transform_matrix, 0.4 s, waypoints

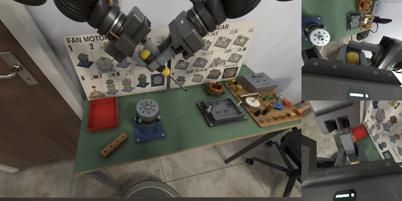R 426 -9 318, 0 70 -71, 100 -1 0, 33. L 426 -14 311, 0 -71 -71, 0 -71 71, 29. Base. Head 0 50. Camera 127 0 509, 64 0 -77, 0 -100 0
right matrix: 0.005 1.000 0.003 0.426 0.709 -0.005 0.705 -0.009 0.705 -0.001 -0.709 0.318; gripper: 0.033
left matrix: 1.000 -0.002 -0.002 0.426 -0.003 -0.708 -0.706 -0.014 0.000 0.706 -0.708 0.311; gripper: 0.029
base: 0.000 0.000 0.000
head: -0.001 0.873

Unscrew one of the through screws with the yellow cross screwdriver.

right matrix: 0.005 1.000 0.004 0.426 0.710 -0.006 0.704 -0.009 0.704 -0.001 -0.710 0.318; gripper: 0.046
left matrix: 1.000 -0.001 -0.001 0.426 -0.002 -0.710 -0.705 -0.014 0.000 0.705 -0.710 0.311; gripper: 0.000
